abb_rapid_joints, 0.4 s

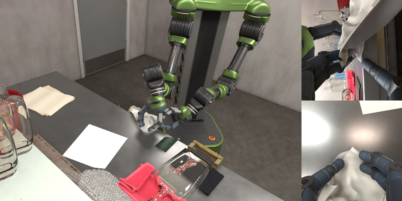R joints 26 29 108 29 -105 106, 612 -460 781, 26 -36 -89, -61 -78 14, 24, tips 0 -21 146, 12 20 147, -12 20 147. L joints -44 34 75 16 -64 -29, 585 -382 782, 36 -93 -4, 8 8 -99, 33, tips 0 26 146, 12 -24 147, -12 -24 146. Torso joints 335. Camera 1350 -570 1403, -83 13 -55, 11 99 7
T_ROB_R: MoveAbsJ [26.4,29.0,107.8,28.8,-105.3,106.4], vmax, fine, tool0;
T_ROB_R: g_MoveTo 24.1;
T_ROB_R: Set_thumb [0.0,-21.0,145.8];
T_ROB_R: Set_index [11.5,20.3,147.0];
T_ROB_R: Set_middle [-11.5,20.2,146.6];
T_ROB_L: MoveAbsJ [-43.7,34.0,74.9,16.4,-63.6,-29.3], vmax, fine, tool0;
T_ROB_L: g_MoveTo 32.6;
T_ROB_L: Set_thumb [0.0,25.5,145.6];
T_ROB_L: Set_index [11.5,-24.0,146.8];
T_ROB_L: Set_middle [-11.5,-24.2,146.4];
Set_torso [335.0];

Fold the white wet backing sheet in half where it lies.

T_ROB_R: MoveAbsJ [26.5,28.9,107.4,28.5,-105.4,106.1], vmax, fine, tool0;
T_ROB_R: g_MoveTo 24.9;
T_ROB_R: Set_thumb [0.0,-21.4,146.5];
T_ROB_R: Set_index [11.5,20.1,147.0];
T_ROB_R: Set_middle [-11.5,20.3,146.6];
T_ROB_L: MoveAbsJ [-42.3,31.1,78.9,17.3,-65.0,-30.4], vmax, fine, tool0;
T_ROB_L: g_MoveTo 34.0;
T_ROB_L: Set_thumb [0.0,25.7,145.7];
T_ROB_L: Set_index [11.5,-25.0,146.8];
T_ROB_L: Set_middle [-11.5,-25.1,146.3];
